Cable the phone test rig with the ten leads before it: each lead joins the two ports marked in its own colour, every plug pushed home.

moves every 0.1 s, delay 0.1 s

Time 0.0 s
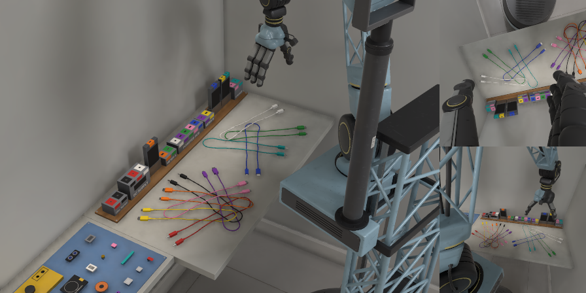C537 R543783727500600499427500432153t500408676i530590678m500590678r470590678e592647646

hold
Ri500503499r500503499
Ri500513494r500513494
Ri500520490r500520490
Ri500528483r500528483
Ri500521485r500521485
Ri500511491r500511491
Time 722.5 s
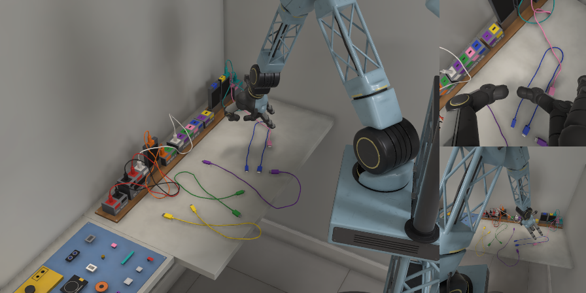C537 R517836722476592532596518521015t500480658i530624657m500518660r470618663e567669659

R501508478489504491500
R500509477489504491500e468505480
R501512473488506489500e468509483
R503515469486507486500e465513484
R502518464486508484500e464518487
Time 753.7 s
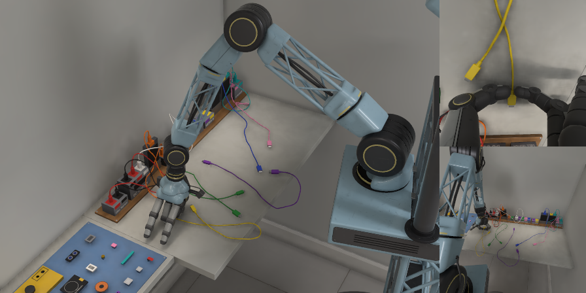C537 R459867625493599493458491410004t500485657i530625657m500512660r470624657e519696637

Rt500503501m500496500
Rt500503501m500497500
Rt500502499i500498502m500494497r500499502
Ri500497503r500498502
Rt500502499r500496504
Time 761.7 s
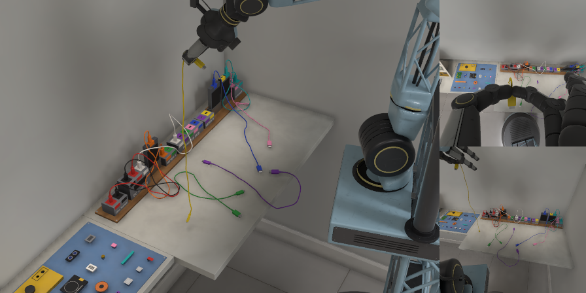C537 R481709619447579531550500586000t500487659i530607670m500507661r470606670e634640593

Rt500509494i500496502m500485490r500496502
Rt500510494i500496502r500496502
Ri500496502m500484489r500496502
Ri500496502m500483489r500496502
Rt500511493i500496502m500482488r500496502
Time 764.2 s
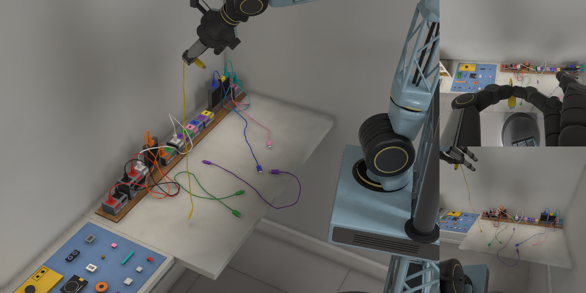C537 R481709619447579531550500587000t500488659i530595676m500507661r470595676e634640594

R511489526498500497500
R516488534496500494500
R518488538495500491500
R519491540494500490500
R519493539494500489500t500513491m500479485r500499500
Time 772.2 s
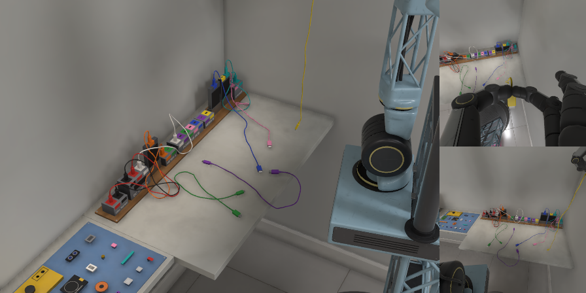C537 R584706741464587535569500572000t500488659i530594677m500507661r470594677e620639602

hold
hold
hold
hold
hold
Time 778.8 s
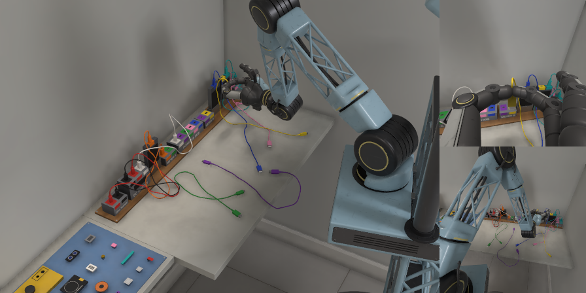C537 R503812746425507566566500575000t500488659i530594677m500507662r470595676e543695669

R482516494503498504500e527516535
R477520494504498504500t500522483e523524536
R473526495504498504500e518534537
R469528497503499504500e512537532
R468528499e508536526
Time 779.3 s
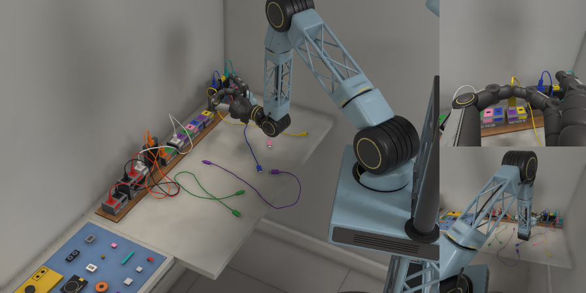C537 R491824743424498565565500576000t500488659i530594676m500507662r470594676e553709687

R467528502501499501500e505534521
R468527505e502533517
R470527507e500531513
R474524508e499527510
R481518507e497521506
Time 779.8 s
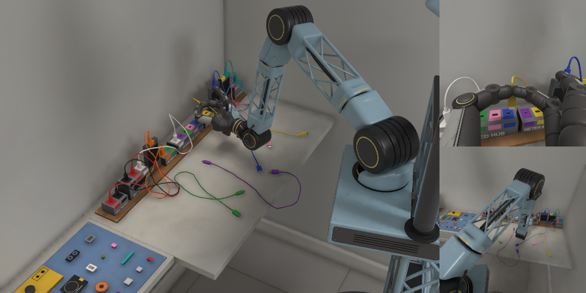C537 R475837746424496565565500576000t500488659i530594676m500507662r470594676e554726695

R487511505e496512502
R494505502e499505501
Rt500520486i500499501m500469475r500499501e500501500
Rt500516488i500494503m500473480r500494502
R500500500t500513491i500493503m500478485r500493503
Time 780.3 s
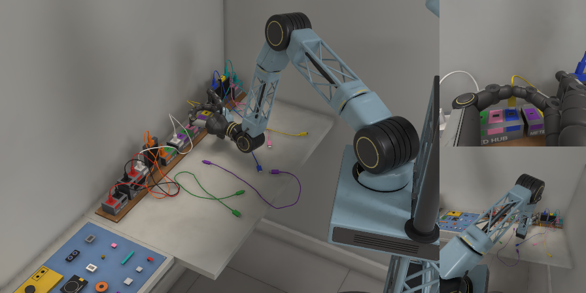C537 R472841747424496565565500576000t500488659i530593677m500507662r470593677e553730696

Rt500511492i500497501m500481487r500497501
Ri500502499r500502499
hold
Ri500504498r500504498
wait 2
R502505498502499502500e504511506
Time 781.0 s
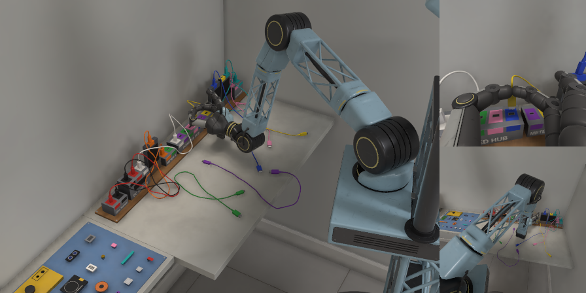C537 R472841747424497565565500576000t500488659i530593677m500507662r470593677e553730696

R504509496504498503500e507519510
R503510497t500513492i500501500m500479486r500501500e508519510
R499506500t500512492m500481487e510512509
R498503501e511509508
R498503503e510508507
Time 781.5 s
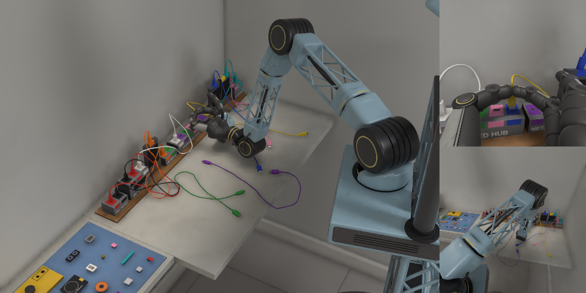C537 R472844746423492563564499577000t500488659i530594676m500507662r470594676e557737701

R498504503e510508507
R497503502e510508507
R499502501e512506507
R501502500t500513492m500479486e511506506
Rt500515490m500476483e507504504
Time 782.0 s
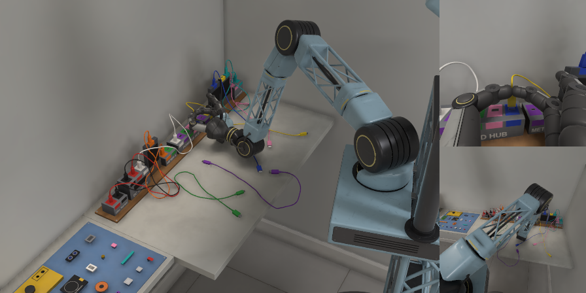C537 R471845747423492563564499577000t500488659i530594676m500507662r470594676e563740704

Rt500517488m500473480
Rt500519487m500471477
Rt500521485m500468474
R500501500500500500500t500523483m500466470
hold
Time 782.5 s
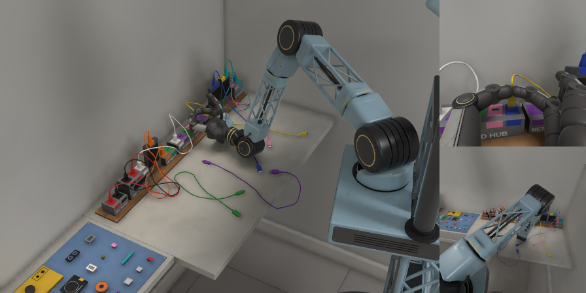C537 R471845747423492563563499577000t500488659i530594676m500507662r470594676e563741705

Rm500465470
hold
R501501499t500521484m500467472
R502502499t500518487i500498501m500471477r500498501e506502503
R503502500500501500500t500515489i500495502m500475482r500495502e509506505
R502502500500506500500t500512492i500494502m500480487r500494502e512511507
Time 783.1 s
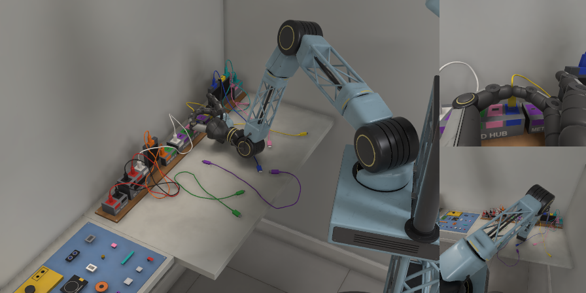C537 R472846747423492563564499577000t500488659i530593677m500507662r470593677e565742706

R501502499500511500500t500509494m500485491e513515508
R500502498500514500500t500507496i500499500m500489493r500499500e514522509
R500502498500515500500t500506496i500503499m500490494r500503499e524531513
R499502498500515500500t500505497i500506498m500491495r500506498e534545516
R500501500500514500500i500508497m500492495r500508497
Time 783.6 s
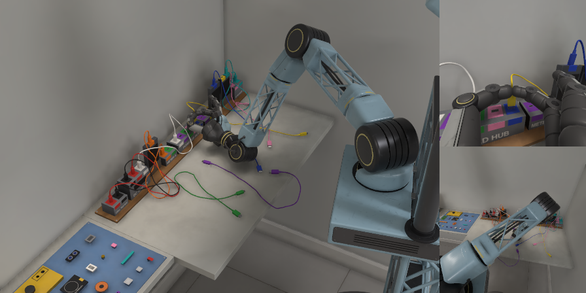C537 R472846747438492578578499562000t500488659i530590678m500507662r470590678e576755712

R501501501500509500500t500504497i500510496m500493496r500510496e524536509
Ri500510495r500510495
Ri500510495m500494496r500510495
Ri500509495r500509495
Ri500507495r500507495
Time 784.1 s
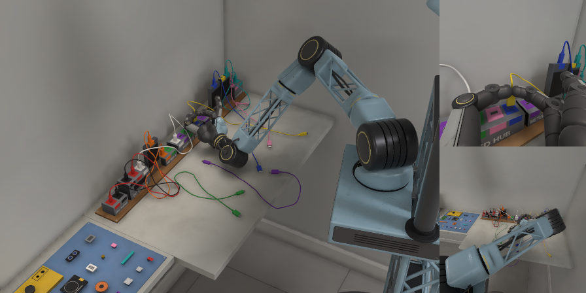C537 R472846747447492584585499553000t500487660i530605672m500507662r470605671e582764714

Ri500506496r500506496
hold
Ri500504498m500495497r500504498
Rt500504498i500502498r500502498
Ri500502499r500502499
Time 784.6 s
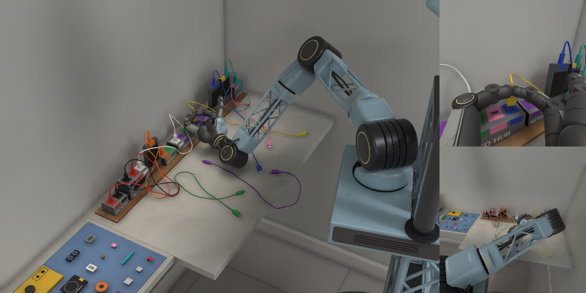C537 R472846747447492584584499553000t500487660i530613666m500507662r470613666e582764714

Rt500506496i500502498m500492495r500502498
Rt500512492i500499500m500482488r500499500
Rt500519487i500500499m500472478r500496502
R500500500t500523482i500501499m500466470r500492505e502503501
R500498499i500501499r500493505
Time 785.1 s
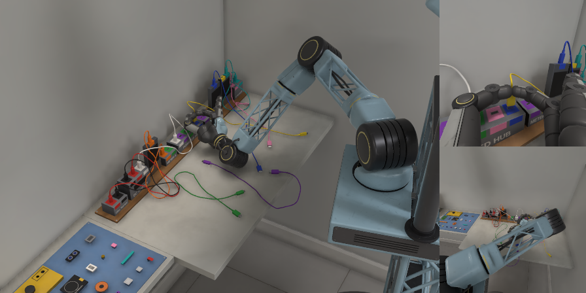C537 R472846747447492584584499553000t500488659i530610669m500507662r470612666e583764714

R500494499i500500499r500492505
R500491499t500522484i500500499m500467473r500492505
R501490500t500519487i500499500m500471478r500492504
R501490500t500515489i500499500m500476482r500491504
R500493500t500512492i500502499m500480487r500491504
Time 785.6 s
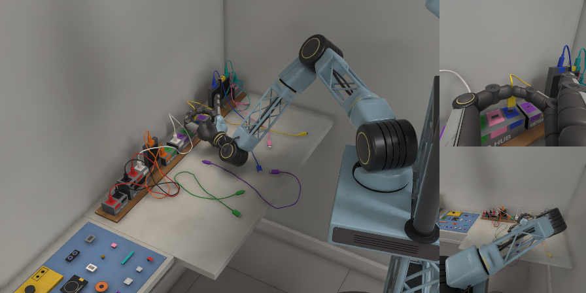C537 R472842747447492584584499554000t500488659i530602674m500507662r470599674e584761714

R500497500i500505497m500481487r500493503
Ri500507496r500497501e522525505
Re522525505
Ri500504497r500502499e522525505
Re522525505
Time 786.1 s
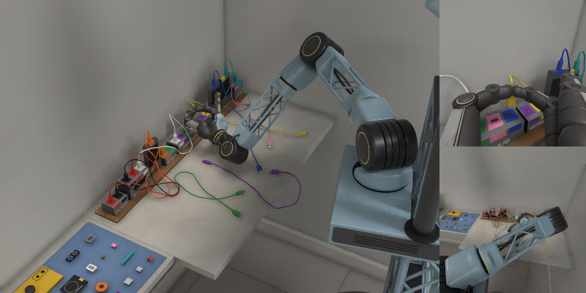C537 R472841747447492584584499553000t500488659i530605672m500507662r470592677e584760714

Re522525505
Re522525505
Re522525505
Re522525505
Re522525505
Re522525505
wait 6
R505493502500499499500e510494502
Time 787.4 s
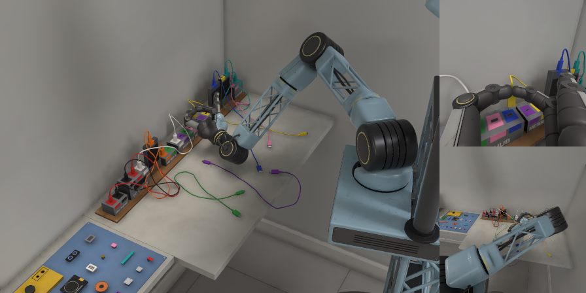C537 R472841747447492584584499554000t500488659i530601674m500507662r470594676e584760714

R511487507500497498500e525489505
R518485521500492495500t500513491i500507496m500479486r500501500e538476506
R521489533500488493500e541467504
R520501538500489494500t500515490m500476483e537482503
R516513535t500517488m500473480e527502503
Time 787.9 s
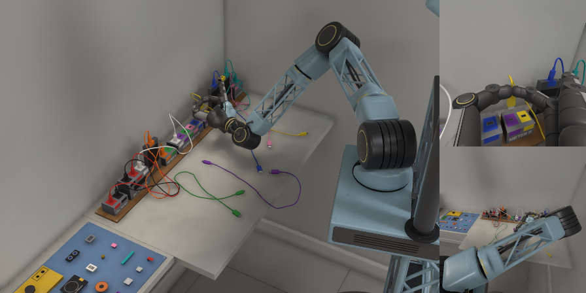C537 R480836759436496577577493564000t500488659i530606672m500507662r470595676e600751716

R507516525500497499500t500519486m500470477e511511502
R501512514500499500500t500521484m500468473e501509501
R499506505t500523482m500465470e501508501
Rt500520485i500500499m500469475r500498501e500502500
R501501500t500517488i500498501m500473480r500493503
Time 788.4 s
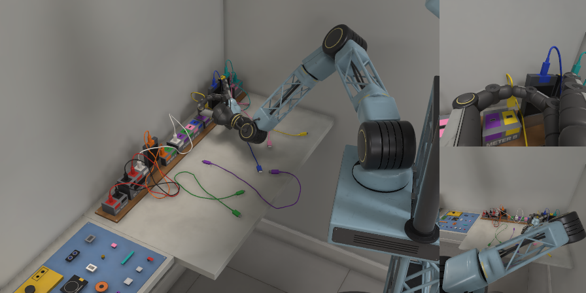C537 R482842766434497575575493566000t500488659i530606672m500507662r470594676e603755717

Rt500514490i500498501m500478484r500493503
Rt500512492i500502499m500481487r500497501
Rt500513491i500505497m500479486r500501499
Rt500515489i500506496m500476482r500503499
Rt500517488i500505497m500473480r500504499
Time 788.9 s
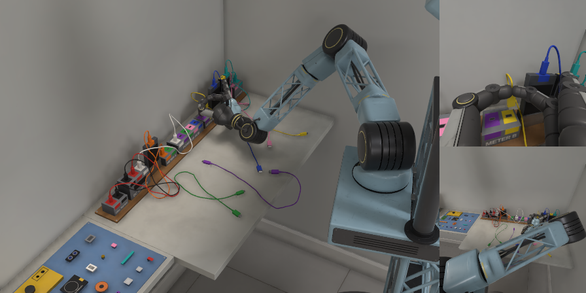C537 R482842766434497575575493565000t500488659i530604673m500507662r470591678e603755717

Rt500514490i500503498m500477484r500501500
Rt500512492m500481487
R500500500500500501500r500499500
R501503499498500502500r500501499
R502506498497501503500
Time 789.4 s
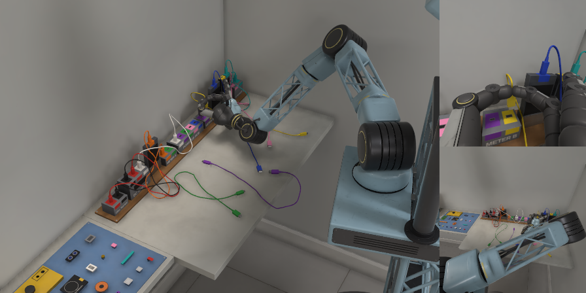C537 R482842766434497575575494566000t500488660i530606671m500507662r470592677e603756717

R503507498497502503500i500499500r500502499
R502507498497503503500
R501505500i500498501
R499504501i500495502
R498504502
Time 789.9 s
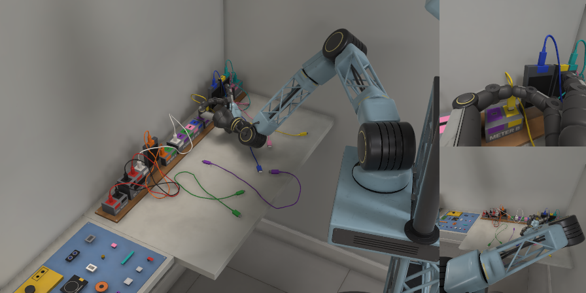C537 R483845766437497577577500563000t500488660i530603672m500507662r470594676e603759717

R497504502i500495502
R498503502i500494502
R498503502
hold
R499502500
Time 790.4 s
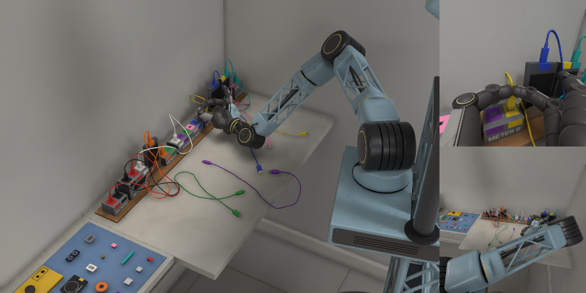C537 R482847766437497577577500563000t500488660i530595676m500507662r470594676e602761717

R500502500t500514490i500500501m500477484
Rt500516488m500474481
R500502500t500518487m500472478
Rt500520485m500469475
Rt500522483m500467471
Rt500523482m500465470
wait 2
R501502499
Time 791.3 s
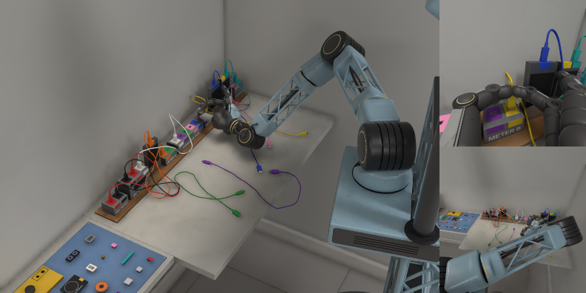C537 R482847766437497577578500563000t500488659i530595677m500507662r470594676e602761717

R502502497
R502502496
R502503496
R502505497
R502507498
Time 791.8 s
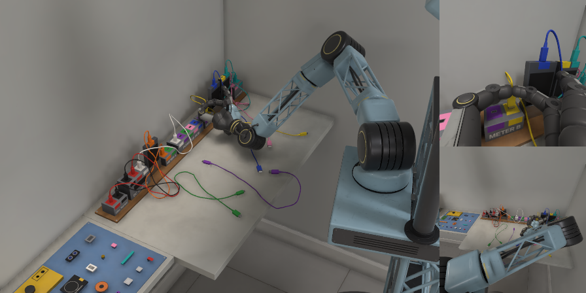C537 R482847766437496577578500563000t500488660i530595677m500507662r470594676e602761717

R501508498
R501509498
R501510498
R501509498
R501509498
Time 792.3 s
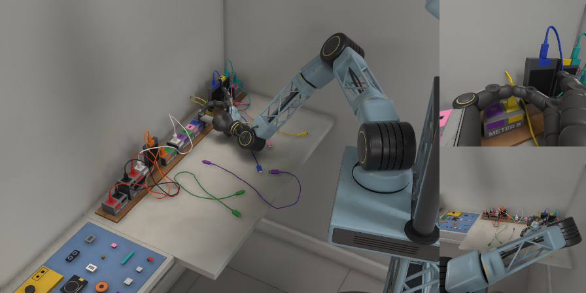C537 R482849766437496577578500563000t500488660i530595677m500507662r470594676e602763717

hold
hold
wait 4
R502510497
R502512496e503508501
R502512496
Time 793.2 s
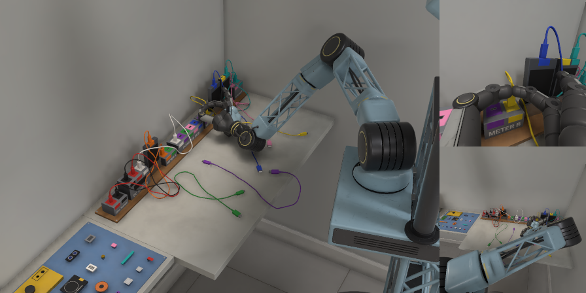C537 R483849766437495578578500563000t500488660i530595677m500507662r470594676e602764717

R502511496
R501509496
R501506496
R501504497
R501502497
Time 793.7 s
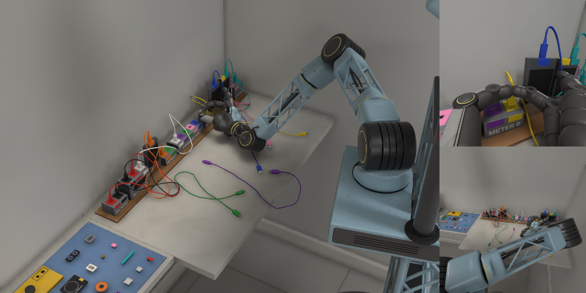C537 R483849765437496578578500563000t500488660i530595677m500507662r470594676e603763717

R501500497
R501499498
hold
hold
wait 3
R500500499
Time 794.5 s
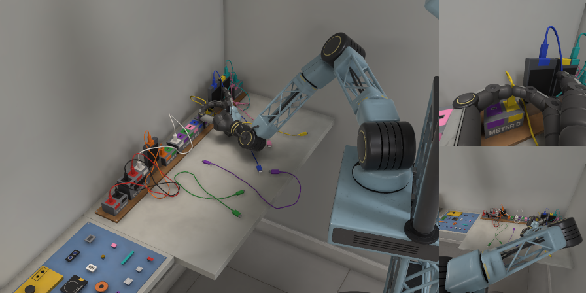C537 R483849765437497577577500563000t500488660i530595677m500507662r470594676e603763717

Rt500523482r500501500
R500500499t500517487i500508496m500474478r500509496
Rt500503495i500520488m500493491r500517491
Rt500493499i500521487m500508497r500521487
Rt500492499i500516489m500511498r500518488
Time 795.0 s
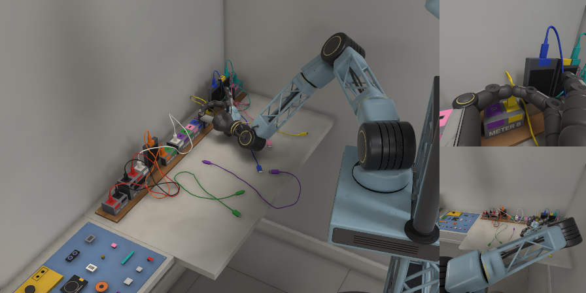C537 R482849766437497577577500563000t500487658i530611667m500508660r470609669e603763717

Rt500491500i500513490m500511500r500515488
Rt500496500i500509493m500506501
Ri500506495m500501500
hold
R503499497m500499500
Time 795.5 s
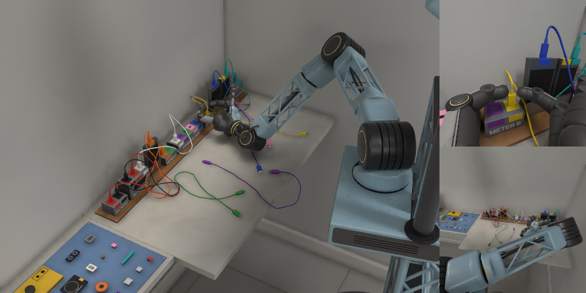C537 R483849765437497577577500563014t500480658i530624657m500518660r470624657e603762717

R506499493
R510498488
R512496484
R514490485
R517483486500499500500e516484500
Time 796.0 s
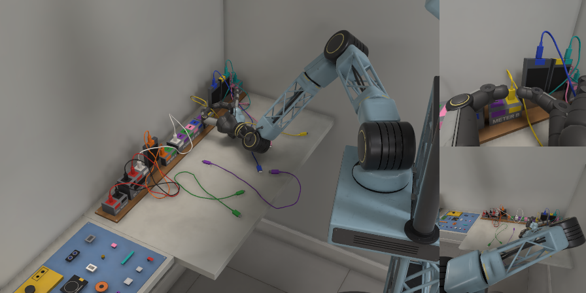C537 R488847759437497577577500563014t500480658i530625657m500517660r470624657e606759717

R527477484500495496500e527466498
R538472483501490491500e537446494
R542474484501487487500m500501500e538436489
R540481488501485485500e534433484
R538487490501484483500e531436480
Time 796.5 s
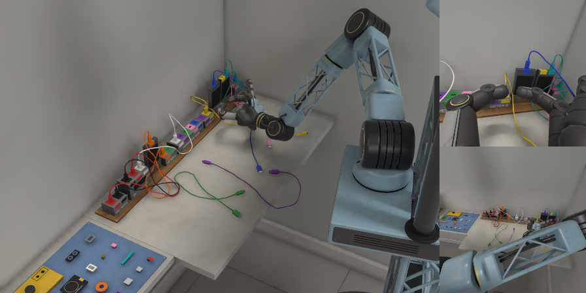C537 R505835752425508566565488575014t500480658i530625657m500517660r470624657e623733714

R539489492501483481500e534441477
R541491493501483479500e531441473
R542494494501482476500e522440469
R542497493501481474500e514441466
R542499495501482473500r500501500e509447467
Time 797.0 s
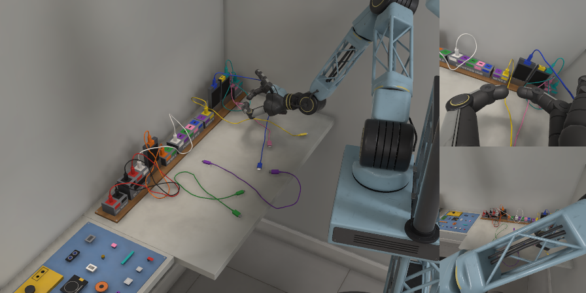C537 R526831747417537542530467589015t500480658i530625657m500518660r470624657e636703700

R539502496500484474500e506457471
R535503497500486475500e503466476
R531504498500488476500e492469479
R529505498500490478500e473469481
R526506498500490479500e458470482
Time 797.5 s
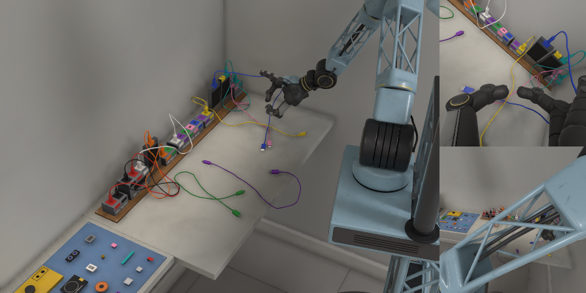C537 R544834745431569523493462592015t500480658i530625657m500518660r470625657e633685687

R524507498500491479500e453474484
R525508499500492478500e454479485
R525509498500492479500e454484487
R524510498500493479500e451488489
R523512499499494479500e449492491
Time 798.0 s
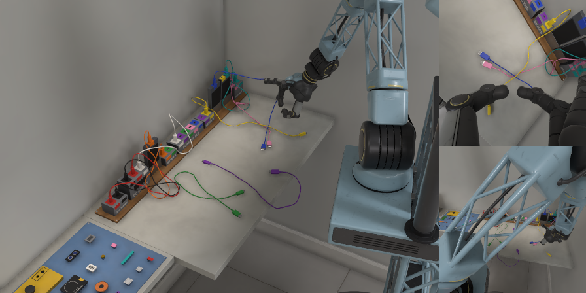C537 R558839743456589515467469589015t500480658i530625657m500518660r470625657e612675681

R522514499499494480500e447498492
R522515499499494480500e446502493
R524519498499495480500e446507496
R528529498499495478500e445517503
R526534499499496481500e452523508
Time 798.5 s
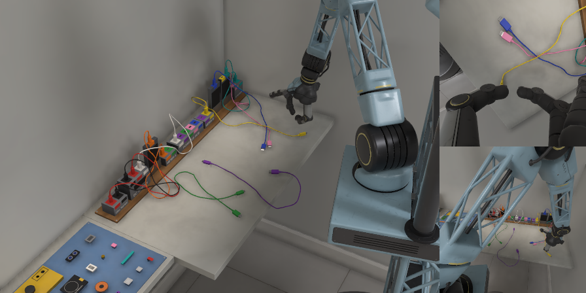C537 R572849742487599510450485585015t500480658i530625657m500518660r470625657e588678679

R516529500500498488500e469520509
R507518500
hold
hold
hold
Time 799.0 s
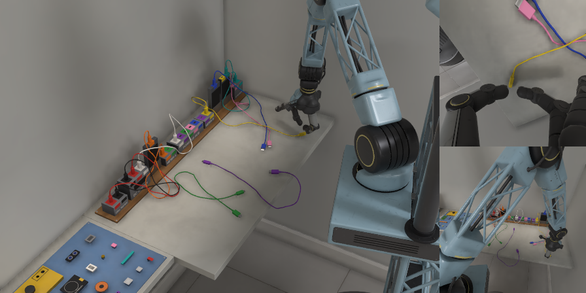C537 R577857742497600509447491584015t500480658i530625657m500518660r470625657e581684683

hold
hold
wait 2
R501503501505503503500t500497500m500503500
R502505503510506506500t500493500m500506500
R503505503511507507500t500491500m500508500
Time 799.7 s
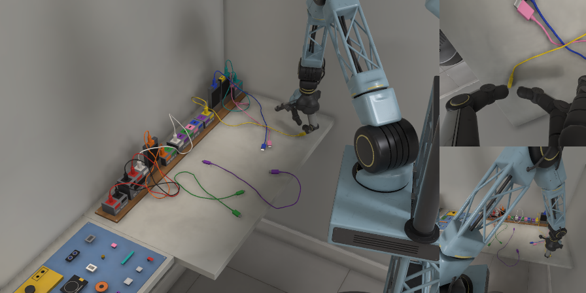C537 R576858742495599514450486585017t500479658i530625657m500519660r470625657e587683684

R502504503510507507500
R502505503510507507500
R503505503510507507500
R502505503509506506500e546511513
R500509501506503504500e528513512
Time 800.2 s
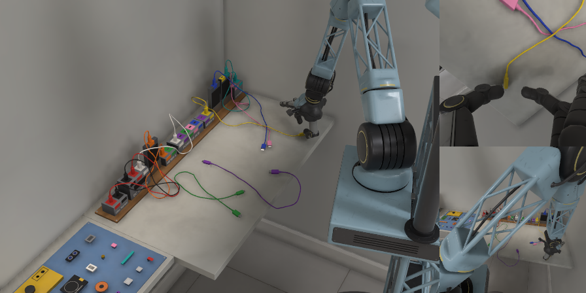C537 R578861744487594533464465586032t500471658i530625657m500526660r470625657e611686690

R499512500
R500510500
hold
R499502502
R499502503
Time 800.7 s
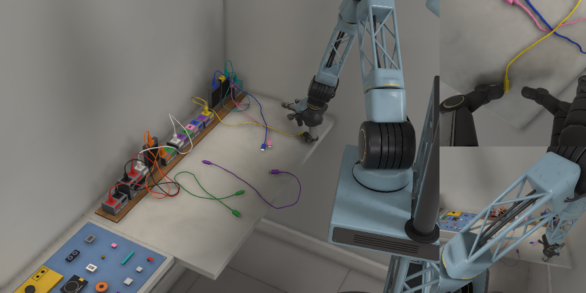C537 R578864744486592536466462586032t500472658i530625657m500526660r470625657e613689693

R498501504
R498499505
R498499505
R499498505
R499497504
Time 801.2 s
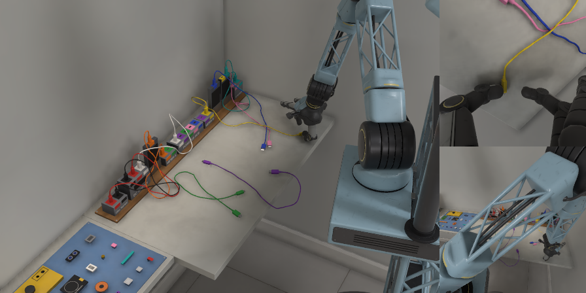C537 R577864746486592536466461586033t500471658i530625657m500526660r470625657e612689693

R498498504
R498500505
R498501505
R498501505
R498500503
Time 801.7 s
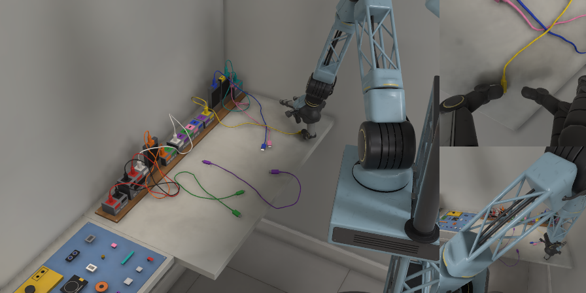C537 R576863749486592536466461586033t500471658i530625657m500526660r470625657e611690693

R499496501
R500491498
R501485496
R501485495499500500500t500505500m500498500
R500491495495500498500t500508500m500495500
